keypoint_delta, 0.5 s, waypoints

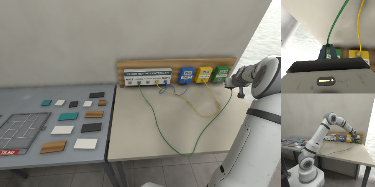R 577 469 624, 34 75 56, -94 26 22, 13. Base. Head 14 40. Camera 558, 0 64 77, 100 0 0

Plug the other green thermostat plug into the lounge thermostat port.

R528531579458496531482492515 B500500500
